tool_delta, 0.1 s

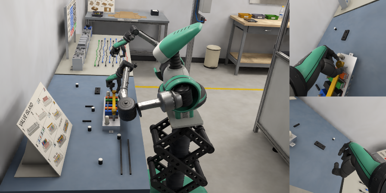R -143 673 1978, 0 100 -2, -100 0 -9, 16, tips 17 25 106, 17 68 108, 7 44 74, -10 40 66, -21 39 59. L -140 789 1686, 0 100 0, 82 0 -57, 17, tips 16 -24 124, 15 -67 126, 7 -44 70, -10 -42 62, -21 -41 57. Base. Camera 897, 3 44 90, 100 -7 0

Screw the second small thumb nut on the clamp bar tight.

R500500500500500500501t500500500m500500500r500500499l500500500 L500500500500500500483t501481497i502519496m500500499r500500500l500500500 B500500500
